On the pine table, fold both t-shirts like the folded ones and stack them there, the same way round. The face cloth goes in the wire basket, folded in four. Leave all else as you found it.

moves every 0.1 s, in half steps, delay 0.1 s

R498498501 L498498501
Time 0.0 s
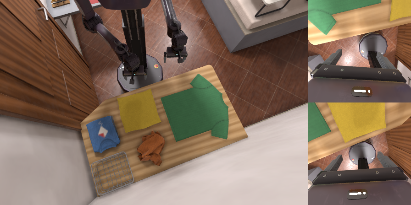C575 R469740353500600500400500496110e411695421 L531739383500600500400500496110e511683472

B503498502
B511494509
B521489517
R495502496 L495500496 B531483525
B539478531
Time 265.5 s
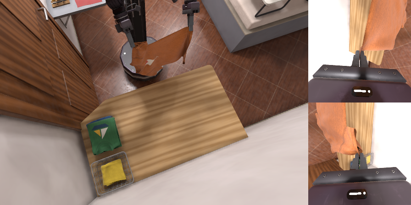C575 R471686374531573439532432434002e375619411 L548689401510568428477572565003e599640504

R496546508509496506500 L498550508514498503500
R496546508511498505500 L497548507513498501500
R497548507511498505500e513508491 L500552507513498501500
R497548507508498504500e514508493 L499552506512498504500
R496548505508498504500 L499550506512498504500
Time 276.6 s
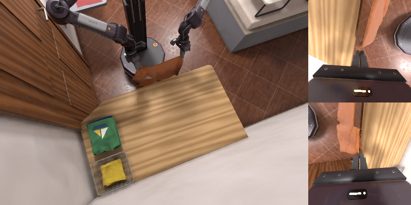C575 R471748374521590463546457422002e387654402 L549759402507594466455534583003e590681485

R501472502 L498498501511480509500
R499472503 L498498501511480509500
R499472503 L499498503510480508500
R501476502 L498498501507484507500
R501484502 L498498501505490504500
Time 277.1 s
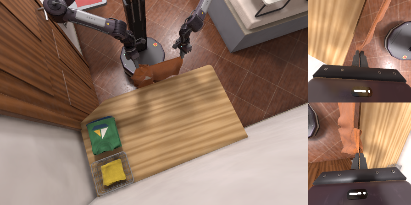C575 R471741374521590463546457422002e386651402 L548759402505597477438521575003e586683480

R502492503 L499498503504494502500
R499496503 L499498503
L499500503500500500500
hold
hold
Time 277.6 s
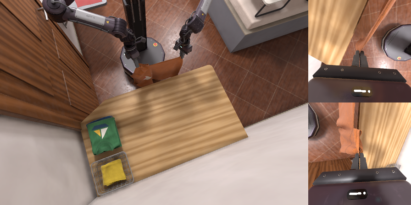C575 R472739374521590463547457422002e386651402 L548759402504598480433518572003e585683478

hold
hold
hold
hold
hold
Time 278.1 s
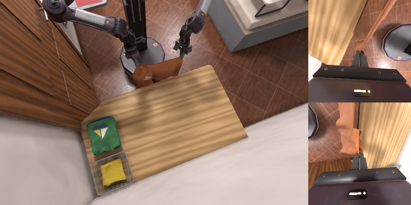C575 R472739374521590463547457422002e386651402 L548759402504598480434518573003e586683478

hold
hold
B501500500
B505500500
B513500500
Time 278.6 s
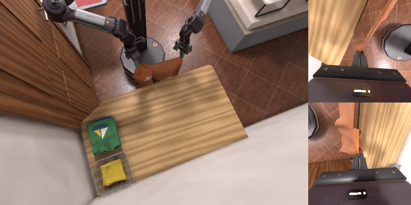C575 R472739374521590463547457422002e386651402 L548759402504598480434518573003e586683478

B521500500
B527501500
B533501500
B538500500
B542500500
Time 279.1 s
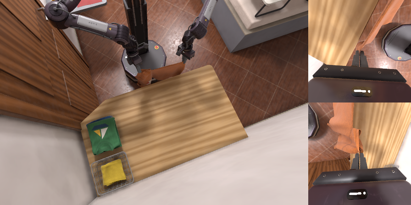C575 R476739362521590463546457422002e391651390 L552759390504598480434518573003e590683467

B545501500
B547501500
B547501500
L501498502 B546500500
B544500500
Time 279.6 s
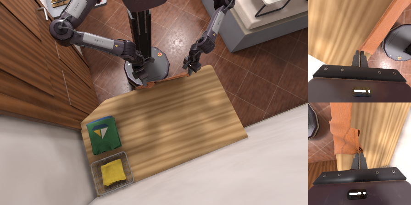C575 R485739339521590463547457422002e399651367 L561759367504598480434518573003e599683443

B542501500
B538501500
B532500500
B526500500
B520500500
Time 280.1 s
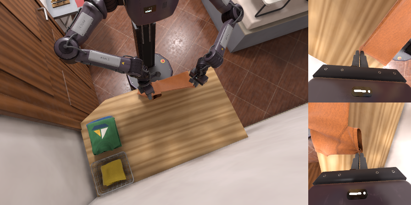C575 R493739318521591463547457422002e407651346 L569759346504598480434518573003e607683423

B513500500
hold
hold
hold
hold
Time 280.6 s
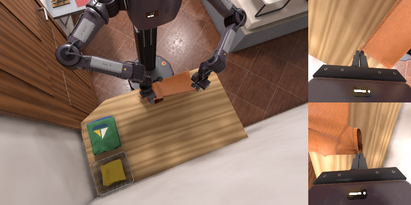C575 R495739313521590463547457422002e409651341 L571759341504598480434518573003e609683417

hold
hold
hold
hold
hold
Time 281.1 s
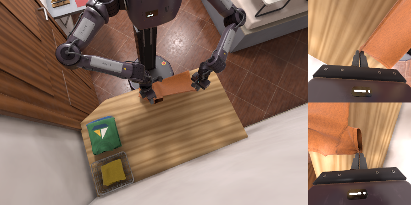C575 R495739313521590463547457422002e409651341 L571759341504598480434518573003e609683417

hold
hold
hold
hold
hold
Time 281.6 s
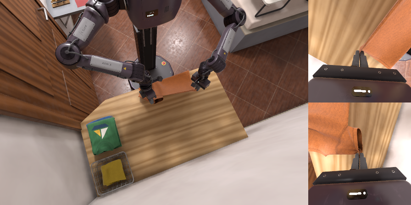C575 R495739313521590463547457422002e409651341 L571759341504598480434518573003e609683417

hold
hold
hold
hold
hold
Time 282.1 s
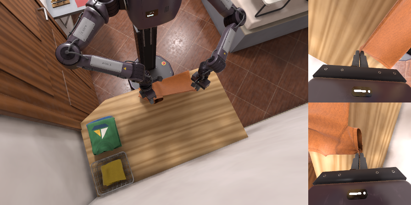C575 R495739313521590463547457422002e409651341 L571759341504598480434518573003e609683417

hold
hold
hold
hold
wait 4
B504500500
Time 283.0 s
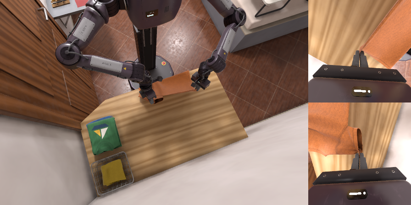C575 R495739313521590463547457422002e409651341 L571759341504598480434518573003e609683417

B511500500
B520500500
B527500500
B534500500
B540500500
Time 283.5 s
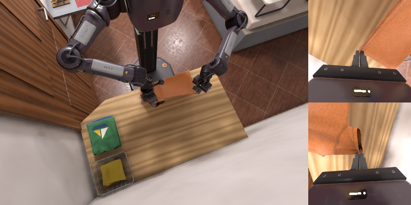C575 R497739306521590462546457423002e412651333 L574759334504598479434518573003e611683410

B543500500
B545500500
B545500499
B544501499
B542501500
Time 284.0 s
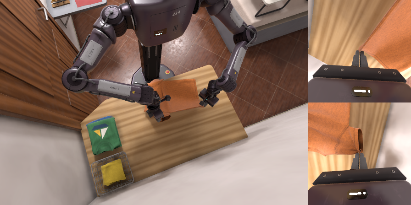C575 R505739283521590463546457422002e420651311 L582759311504598480434518573003e619683387

B537500500
B531500500
B525500500
B517500500
B508500500
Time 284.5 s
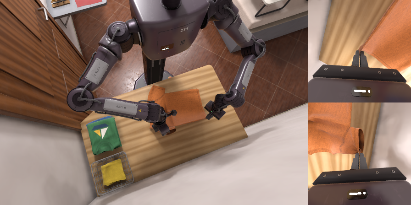C575 R512739265521590463546457422002e426651293 L589759293504598480434518573003e626683370

hold
hold
hold
hold
hold
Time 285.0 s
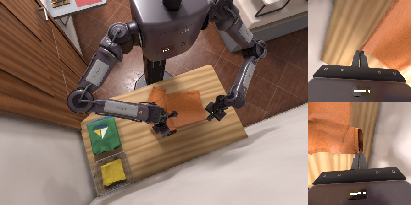C575 R512739264521590462546457423002e427651291 L589759292504598479434518573003e627683368

hold
hold
hold
hold
hold
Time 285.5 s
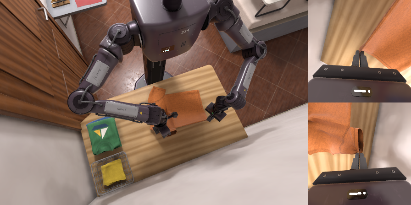C575 R513739263521590463546457422002e427651291 L589759291504598480434518573003e627683367

R500500500
R502504496 L501502497500502500500
R503510491 L500504493500504500500
R503516483 L501506487500508500500
R506522477 L502510484499510498500
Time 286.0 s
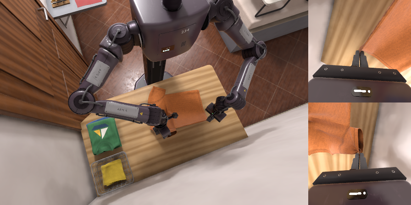C575 R513740262521590463546457422002e428651291 L589760290504598480435518574003e626683367

R508524476503500501500 L503512483499510498500
R506524477 L503512483499510498500
R504526478 L503510483499510498500
R506526479 L502510484499510498500
R504526478 L502512484500510500500
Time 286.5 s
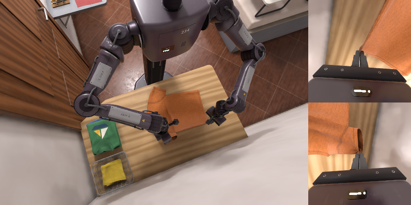C575 R515747255520591464546459422002e432654289 L590763285503598479443519580003e625683364

R506526479 L503512486500510500500
R506526479 L503512486499510498500
R506526479503500501500 L503514486499510498500
R504528481 L500514486499510498500
R504526481 L502514484499512498500
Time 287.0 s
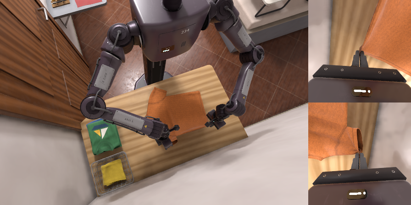C575 R517755248520591465547459421002e436658288 L591767281502598478451520585003e623684361

R504528481 L503514486499512498500
R504528481e527512494 L503512486500510500500
R503528483501500502500e529508493 L501514487500510500500
R503528483 L503514486499512498500
R503530483 L501516487499512498500
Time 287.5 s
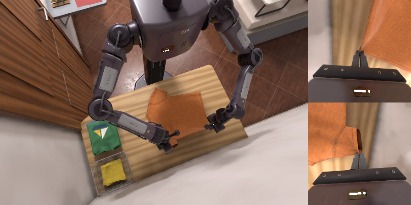C575 R518764243520592466547460421002e442661287 L592772276501598478460520589003e620684358

R503530483 L501514487499510498500
R501530483502500499500 L502516489499510498500
R502530484 L501516487499512498500
R502532484 L501516487499512498500
R503530486501500502500 L501514487499510498500
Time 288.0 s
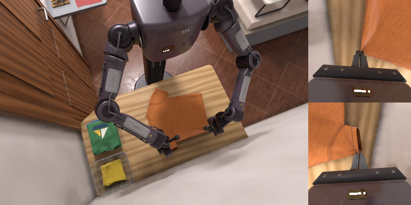C575 R519773237520592467547461421002e447666287 L592777272500597478470521593003e617685355

R501524490 L502512492500508500500
R502514492 L501508494500506500500
R499508498 L501504497
hold
hold
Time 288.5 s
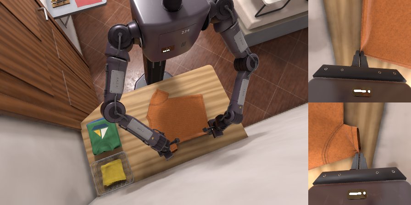C575 R519779234519593467547462420002e452670287 L593780269499597478477521595003e615685352

hold
hold
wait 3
R499488503 L501494504499502498500
R499476506500502500500 L501492504
R499466510500504500500 L501490504497502499500
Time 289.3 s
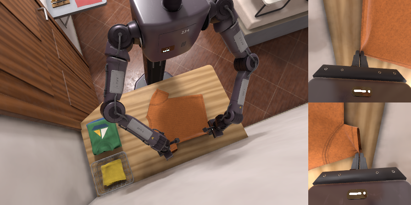C575 R519778234519592467547462420002e452669287 L593780269499597477477522595003e615685352

R499462517500506500500 L499488506
R497460521500506500500 L498490508497502499500
R496464527500504500500e486480497 L499490510
R497468531502504499500 L501492512497502499500
R497470535500506500500 L499492510
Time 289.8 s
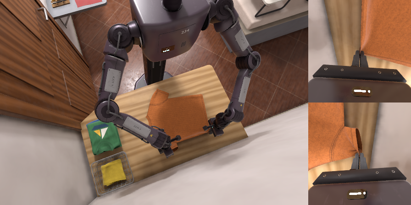C575 R519769239518592466543462418002e446664286 L593778270499597475478524595003e618684355

R497474538 L499492513498502501500
R495476539500504500500 L497492514498502501500
R494480542503504501500 L497494514497502499500
R494484542503504501500 L499496513497502499500
R496490544500504500500 L499498513
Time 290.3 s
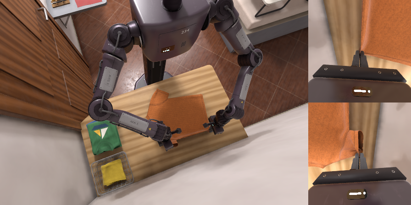C575 R518762249517592466540462416002e441662287 L593776273499596473480526594003e621684358

R494492545500504500500 L499498513497502499500
R494494545500504500500 L498498516
R494494545500504500500e496498501 L498498516497502499500
R494496545500504500500e500498500 L499498513
R494498545500504500500 L497498514
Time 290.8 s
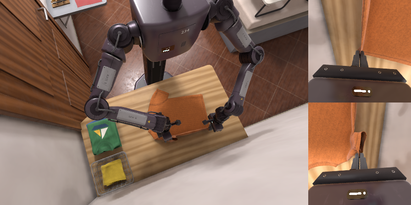C575 R516760261515592465536462415002e437662288 L593776277499596471481528594003e623684362

R495504547500504500500 L497500514497502499500
R494506545500504500500 L497502514
R494508545500504500500 L497502514
R493510543500504500500 L497500514497502499500
R493512543502504499500 L499502513
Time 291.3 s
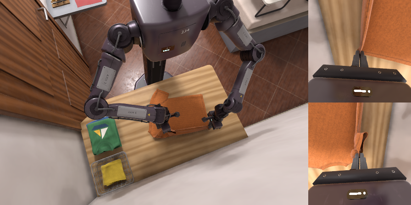C575 R515761273514592464533462414002e436664289 L592776280498595470482529594003e625684365

R493516543502504499500 L499504513
R493518540500504500500e510512501 L497504514499502498500
R495522539500504500500 L497504514497504499500
R496524537500506500500 L498506511
R494526535 L499506510497502499500
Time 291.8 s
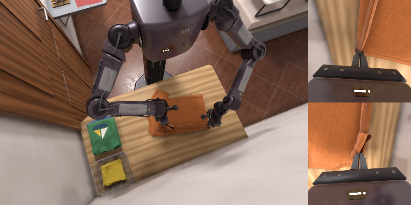C575 R513766284513592464529462412002e437667290 L592777283498595468484531594003e626684368

R494530531500504500500 L498506508497502499500
R494534528500506500500 L498508508497502499500
R496538522502506499500 L497508507497502499500
R497538517502506499500 L497508507497502499500
R498530511 L499506506
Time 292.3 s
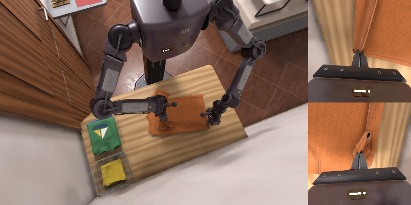C575 R512775291511593464525462411002e439674292 L592780285498594466486533593003e627685370

R497522507500502500500 L499504503
R498512504 L499502503
Re509498496
hold
R500498500
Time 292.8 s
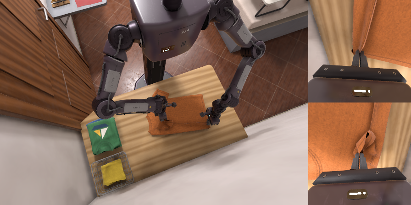C575 R512781293510593464523463410002e441676292 L591781286498594466486534593003e627685371

hold
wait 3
R500500500
hold
hold
hold
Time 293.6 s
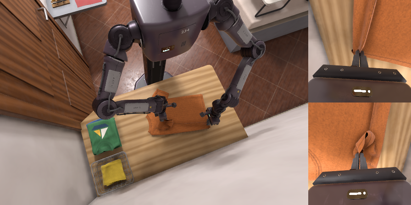C575 R512781293510593464523463410002e441676292 L591781285498594466486534593003e627685371

R498500504 L501500504
R497502507 L504500507
R498502508 L507500510
R498502508 L507500510
hold
L499500503
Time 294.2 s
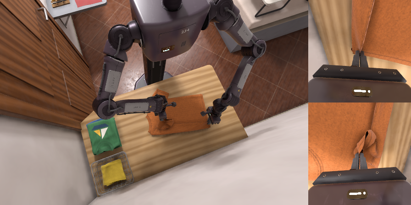C575 R512781294510593464523463410002e441676292 L593782287498594466486534593003e628685372

hold
hold
hold
R498500501499500498524 L499498503498500501523
hold
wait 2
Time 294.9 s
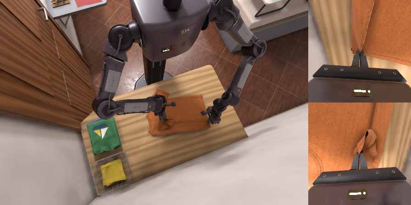C575 R512782294511593464523462410006e441676292 L593782287497594465486534593003e628685373

R500498500
hold
hold
hold
hold
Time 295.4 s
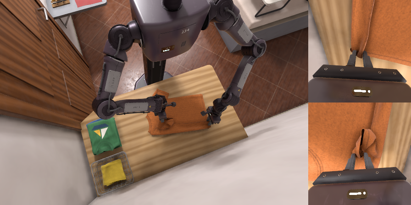C575 R512781294511593464523462410026e441676292 L593782287497594465486534593026e628685373

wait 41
R498500504
R498500508 L498500508
R497502517 L497502517
R497502524 L495502525
R496502529 L494500528
